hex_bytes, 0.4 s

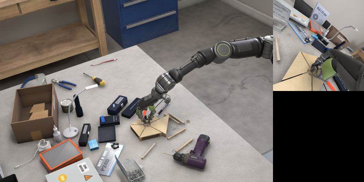R -70 1211 1456, -1 100 -6, -100 0 3, 24, tips 16 28 113, 26 66 113, 6 71 115, -12 46 61, -26 44 56. Camera 1281, -6 58 81, 100 10 0

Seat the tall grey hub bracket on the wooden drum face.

7F480A88F8087FE80AE31800800800800800800800800800800800800800800800
